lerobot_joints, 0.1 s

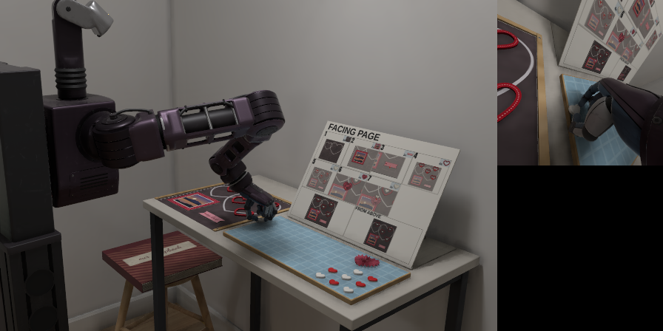R joints 103 29 -133 113 56 -79 140, 489 -163 16, 1 -2 -100, 69 -72 2, 7, tips 15 25 90, 16 52 92, 5 38 54, -8 36 48, -18 35 43. Torso joints 597. Base. Camera -481 -1122 564, 67 69 -27, 72 -69 1
{"j1.pos": 103.2, "j2.pos": 29.4, "j3.pos": -132.9, "j4.pos": 112.9, "j5.pos": 56.3, "j6.pos": -79.1, "j7.pos": 139.6, "grip.pos": 9, "thumb_x.pos": 14.9, "thumb_y.pos": 24.8, "thumb_z.pos": 90.4, "index_x.pos": 15.5, "index_y.pos": 51.6, "index_z.pos": 92.3, "middle_x.pos": 5.3, "middle_y.pos": 37.5, "middle_z.pos": 54.0, "ring_x.pos": -8.3, "ring_y.pos": 35.5, "ring_z.pos": 48.4, "little_x.pos": -18.4, "little_y.pos": 34.8, "little_z.pos": 43.5, "t1.pos": 597.4, "forward.pos": 0.0, "left.pos": 0.0, "turn_left.pos": 0.0}

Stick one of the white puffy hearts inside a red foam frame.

{"j1.pos": 104.8, "j2.pos": 25.4, "j3.pos": -135.0, "j4.pos": 111.4, "j5.pos": 58.9, "j6.pos": -77.0, "j7.pos": 141.4, "grip.pos": 0, "thumb_x.pos": 15.4, "thumb_y.pos": 29.8, "thumb_z.pos": 88.4, "index_x.pos": 16.3, "index_y.pos": 46.6, "index_z.pos": 90.0, "middle_x.pos": 5.3, "middle_y.pos": 37.5, "middle_z.pos": 53.9, "ring_x.pos": -8.4, "ring_y.pos": 34.8, "ring_z.pos": 49.1, "little_x.pos": -18.1, "little_y.pos": 34.8, "little_z.pos": 43.4, "t1.pos": 596.2, "forward.pos": 0.0, "left.pos": 0.0, "turn_left.pos": 0.0}
